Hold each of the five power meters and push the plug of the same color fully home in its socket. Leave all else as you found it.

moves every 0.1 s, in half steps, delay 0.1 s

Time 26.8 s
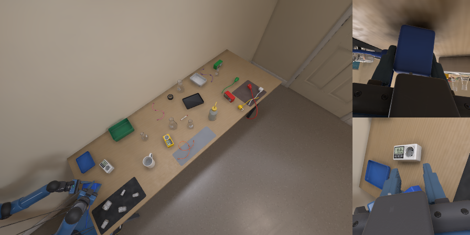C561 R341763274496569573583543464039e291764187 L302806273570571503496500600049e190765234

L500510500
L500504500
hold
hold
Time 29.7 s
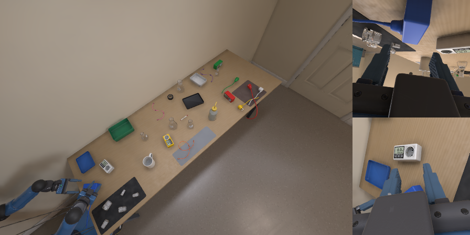C561 R341763274496569573583543464039e291764187 L294784272570571503496500600067e186765232

hold
L500498500
hold
hold
R500492500e501492501 L500492500e501492501
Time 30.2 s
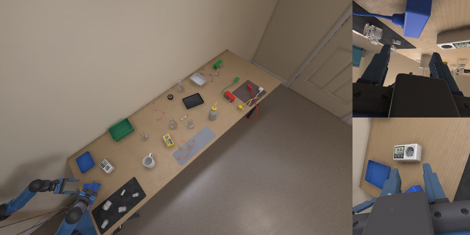C561 R341763274496569573583543464039e291764187 L293782272570571503496500600067e186765233

R500476500e501478501 L500476500e501478501
R500460500e501464501 L500460500e501464501
R499452499e503458503 L499452499e504458502
R499450499e504458504 L499450499e504458502
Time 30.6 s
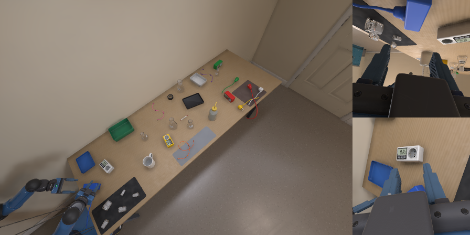C561 R341755274496569573583543464039e291757188 L293774272570571503496500600067e186759233

R500454500e503460503 L500456500e503460503
R501460501e501460501 L500462500e501460501
R500470500e497460497 L500470500e499460499
R500486500e495472494 Le496470498
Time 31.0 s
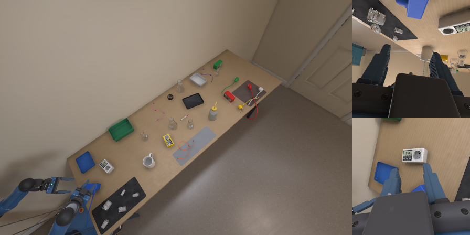C561 R341746274496569573583543464039e292748188 L294766272570571503496500600067e186750233

hold
hold
hold
hold
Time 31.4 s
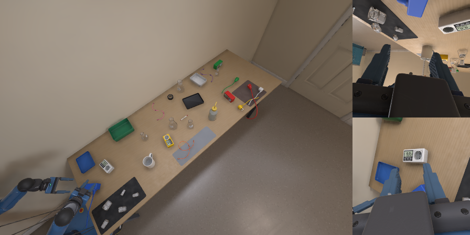C561 R341746274496569573583543464039e291747187 L293766272570571503496500600067e186748232

R499510484493500498540 L479500500506508503527
R497524464486500494540 L453502502510516507500
R497536446481502491540 L430506504514522509500
R497544435475502488540 L415508505518528511500
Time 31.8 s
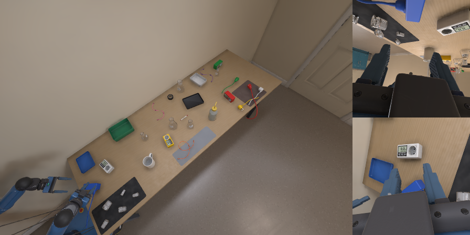C561 R341751267499575566584536460052e288748185 L285766273568574500506494600083e182748230

R499548431471502486540 L406512504519530512500
R499550431471504486528 L408512506519530512500
R500550429472504487500 L409512507519532512500
R500548429471502489500 L409510507518532514500
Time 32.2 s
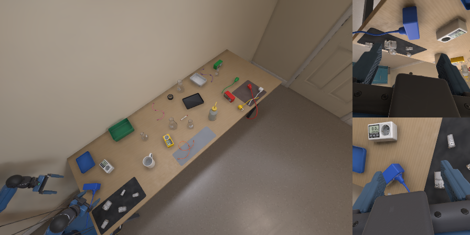C561 R340762252509587549586518452094e281748178 L264769274561579497530481593094e176747221

R501544436474502489500 L413510506516528512500
R498538445476502489500 L423510505515524511500
R498530456481502491500 L442508505512520508500
R499520469486502494500 L460504504510514507500
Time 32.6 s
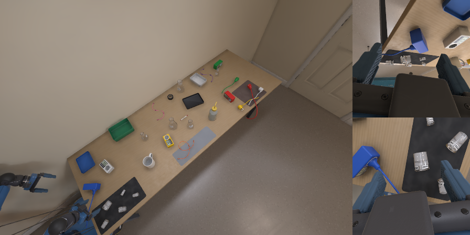C561 R340770239516593532586503449094e275748174 L248770276555584495549473583094e175746214

R501510483 L477502502
L493502501501502501500
hold
hold
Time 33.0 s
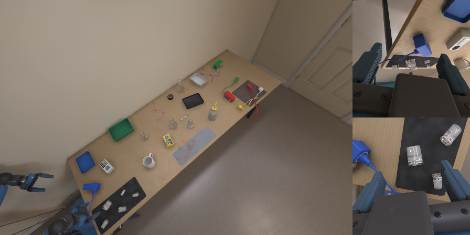C561 R340772237517594530586501449094e274748173 L245771276553585495552472581094e175745213

hold
B499499501
B498497504
B496494506
L501498499 B495492509
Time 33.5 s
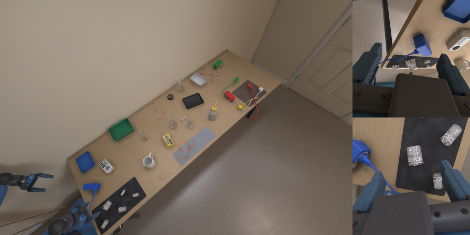C561 R340772238517594530586501449094e274748172 L244771275553585495551472581094e176745211

B493489511
B492487514
B491485516
B490483519
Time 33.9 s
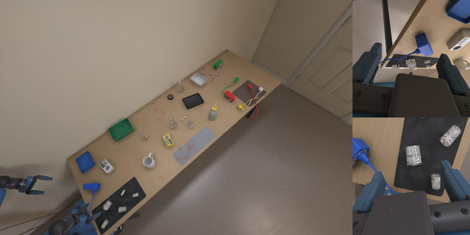C561 R341772236516594530588501453094e278748168 L244771271553585498548472583094e178745204

R500500500 B488480521
B486478523
B485476526
B484475528
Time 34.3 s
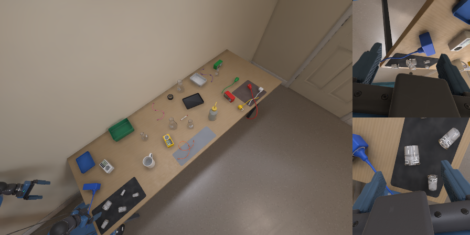C561 R342772235514594531591501459094e285748162 L243771263553585501542472586094e182745190

B483473530
B482470532
B481468534
B480467535
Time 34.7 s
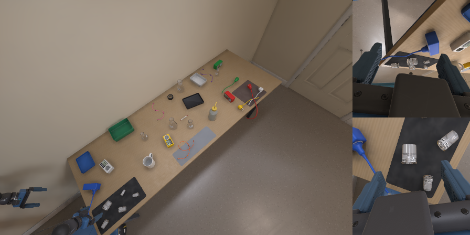C561 R344772233511594532595500467094e294748155 L243771251553585506534472590094e189745173

B479465537
B478463539
B478462541
B477461542
